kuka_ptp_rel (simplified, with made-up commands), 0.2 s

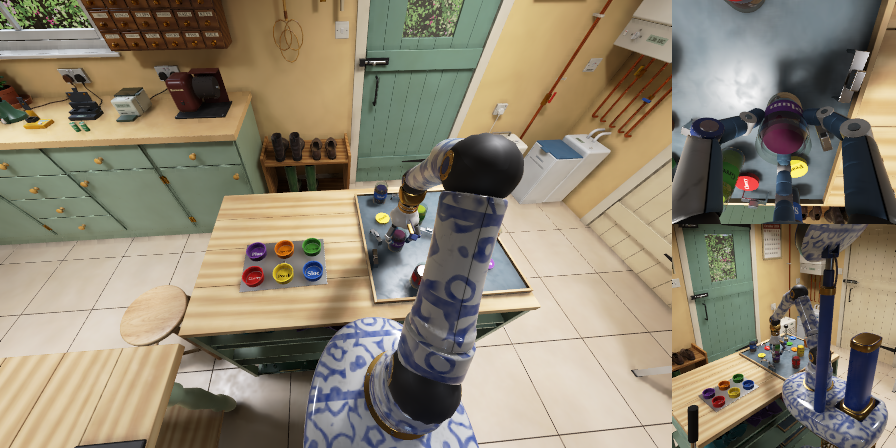R joints 20 34 8 105 -7 41 -68, 503 -113 73, 0 -1 -100, 50 87 -1, 50, tips 0 -32 146, 28 16 146, -29 17 146. Torso joints 582. Base. Head -4 50. Camera 17 145 742, 64 -5 -77, -8 -100 0

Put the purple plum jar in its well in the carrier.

PTP_REL {A1 -0.13, A2 -2.00, A3 0.36, A4 -0.32, A5 0.35, A6 2.32, A7 0.13}
GRIP(34.7)
